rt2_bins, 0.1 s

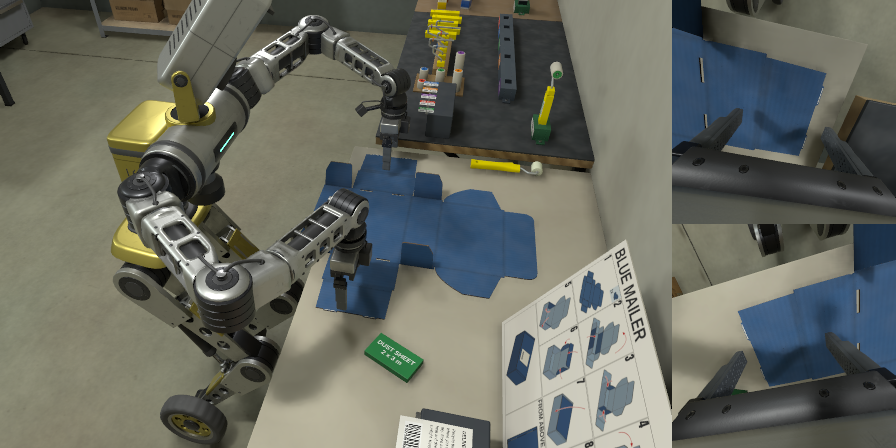R 413 -143 821, 0 4 -100, 1 100 4, 110. L 418 346 821, 1 -4 -100, 1 100 -4, 110. Base. Camera 579 -882 1658, -19 72 -66, 97 24 -1

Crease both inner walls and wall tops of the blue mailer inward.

0 131 127 125 129 128 130 0 128 127 125 128 128 130 0 128 128 128
